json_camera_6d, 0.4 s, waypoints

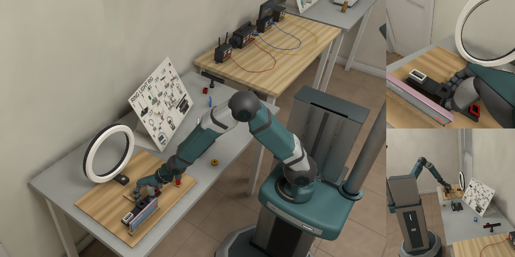R -196 291 1382, -17 93 34, -83 -32 46, 34, tips 15 22 125, 21 70 126, 4 71 126. Base. Camera 1148, 3 -76 -65
{"arm": {"position": [-0.196, 0.291, 1.382], "rotation": [-0.532, 0.207, -0.821, -0.830, -0.318, 0.458], "gripper": 0.034, "thumb": [0.015, 0.022, 0.125], "index": [0.021, 0.070, 0.126], "middle": [0.004, 0.071, 0.126]}, "base": [0.000, 0.000, 0.000]}

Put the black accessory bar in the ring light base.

{"arm": {"position": [-0.195, 0.287, 1.381], "rotation": [-0.540, 0.205, -0.816, -0.824, -0.323, 0.465], "gripper": 0.016, "thumb": [0.017, 0.047, 0.117], "index": [0.020, 0.056, 0.121], "middle": [0.004, 0.064, 0.123]}, "base": [0.001, 0.000, 0.000]}
